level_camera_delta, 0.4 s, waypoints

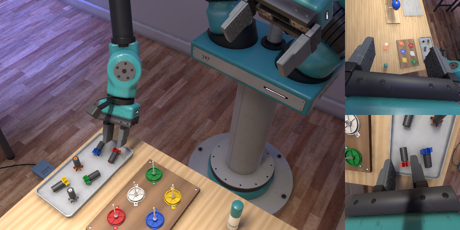R -152 704 585, -18 85 -49, -94 1 35, 30. L 120 296 419, -68 51 -53, -63 -3 78, 94. Camera 769, 0 72 69, 100 0 0

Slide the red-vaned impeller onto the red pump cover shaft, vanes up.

R490529480502501500500 L500500500
